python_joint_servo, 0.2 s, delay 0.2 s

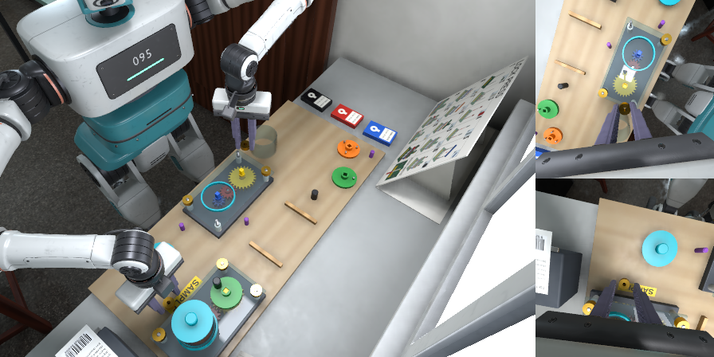R joints 88 53 -95 98 -92 84 37, 476 -281 51, -1 0 -100, -14 99 0, 40. L joints 116 34 -108 124 -74 76 31, 342 109 135, 0 0 -100, -81 -59 0, 24. Torso joints 307. Base. Camera 820 -324 909, -38 42 -82, 73 68 0
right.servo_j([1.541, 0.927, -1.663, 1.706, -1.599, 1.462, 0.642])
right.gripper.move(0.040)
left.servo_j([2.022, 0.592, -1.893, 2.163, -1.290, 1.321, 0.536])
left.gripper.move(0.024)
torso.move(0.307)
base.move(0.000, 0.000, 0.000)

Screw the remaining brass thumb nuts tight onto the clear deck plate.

right.servo_j([1.542, 0.927, -1.662, 1.710, -1.600, 1.461, 0.647])
left.servo_j([2.040, 0.581, -1.947, 2.269, -1.331, 1.248, 1.176])
left.gripper.move(0.013)
